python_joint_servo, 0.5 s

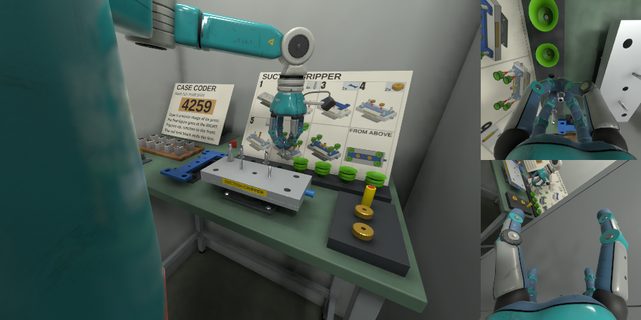R joints 19 36 20 121 101 -78 48, 419 -253 300, 39 91 -17, 91 -36 20, 126, tips 0 -73 123, 72 0 123, 0 72 123, -72 0 123. L joints 61 77 -66 95 -90 81 -76, 464 424 93, 0 0 -100, -29 -96 0, 7, tips 0 10 123, 10 0 122, 0 -10 123, -10 0 123. Torso joints 503. Base. Head 59 23. Camera 124 79 252, 47 79 -40, 86 -52 0
right.servo_j([0.329, 0.624, 0.353, 2.109, 1.767, -1.358, 0.844])
right.gripper.move(0.126)
right.move_thumb(0.000, -0.073, 0.123)
right.move_index(0.072, 0.000, 0.123)
right.move_middle(0.000, 0.072, 0.123)
right.move_ring(-0.072, 0.000, 0.123)
left.servo_j([1.073, 1.338, -1.144, 1.653, -1.565, 1.417, -1.321])
left.gripper.move(0.007)
left.move_thumb(0.000, 0.010, 0.123)
left.move_index(0.010, 0.000, 0.122)
left.move_middle(0.000, -0.010, 0.123)
left.move_ring(-0.010, 0.000, 0.123)
torso.move(0.503)
base.move(0.000, 0.000, 0.000)
head.move(1.029, 0.409)

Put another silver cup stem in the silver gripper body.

left.servo_j([1.112, 1.327, -1.124, 1.954, -1.577, 1.469, -1.000])
left.gripper.move(0.000)
left.move_thumb(0.000, -0.002, 0.116)
left.move_index(-0.007, 0.000, 0.112)
left.move_middle(0.000, 0.008, 0.112)
left.move_ring(0.008, 0.000, 0.112)
